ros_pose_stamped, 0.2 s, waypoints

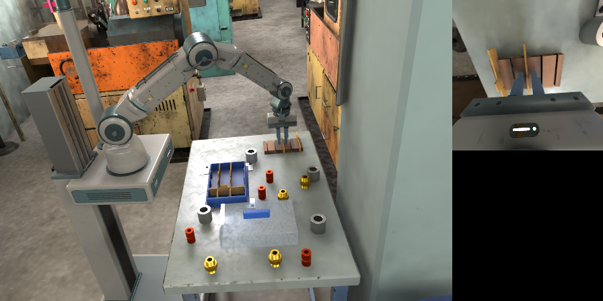R 624 210 36, 0 0 -100, -100 -7 0, 16. Base. Camera 598 -1079 796, -14 84 -52, 99 9 -11
pose: {position: {x: 0.6238, y: 0.2104, z: 0.0361}, orientation: {x: 0.731, y: -0.683, z: 0.001, w: 0.001}}
gripper: {position: 0.0160}
base: {forward: 0.0000, left: 0.0000, turn_left: 0.000}

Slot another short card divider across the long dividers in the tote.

pose: {position: {x: 0.6241, y: 0.2095, z: 0.0359}, orientation: {x: 0.728, y: -0.686, z: 0.002, w: 0.001}}
gripper: {position: 0.0000}
